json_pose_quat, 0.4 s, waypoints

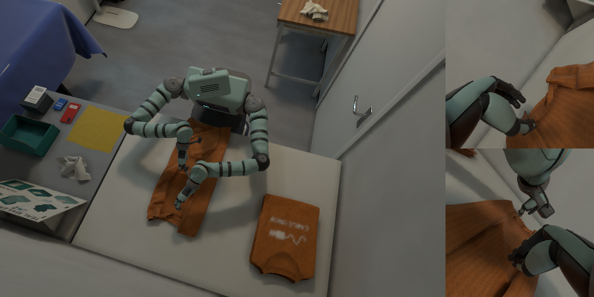R 545 -34 81, 15 2 -99, 98 10 15, 0, tips 10 38 102, 20 38 104, 3 42 106. L 725 14 82, 37 -12 -92, -88 28 -39, 31, tips 13 -18 104, 18 -61 105, 3 -61 105. Base. Camera 936 275 1315, -40 -11 -91, -29 96 1
{"right": {"position": [0.545, -0.034, 0.081], "rotation": [0.051, 0.669, 0.739, 0.059], "gripper": 0.000, "thumb": [0.010, 0.038, 0.102], "index": [0.020, 0.038, 0.104], "middle": [0.003, 0.042, 0.106]}, "left": {"position": [0.725, 0.014, 0.082], "rotation": [0.118, -0.580, 0.790, -0.161], "gripper": 0.031, "thumb": [0.013, -0.018, 0.104], "index": [0.018, -0.061, 0.105], "middle": [0.003, -0.061, 0.105]}, "base": [0.000, 0.000, 0.000]}

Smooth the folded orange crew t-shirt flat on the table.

{"right": {"position": [0.541, -0.031, 0.071], "rotation": [0.046, 0.669, 0.740, 0.054], "thumb": [0.009, 0.037, 0.102], "index": [0.021, 0.042, 0.105], "middle": [0.003, 0.042, 0.105]}, "left": {"position": [0.725, 0.014, 0.080], "rotation": [0.117, -0.579, 0.790, -0.161], "gripper": 0.028, "thumb": [0.013, -0.019, 0.104], "index": [0.018, -0.058, 0.105], "middle": [0.003, -0.059, 0.105]}}
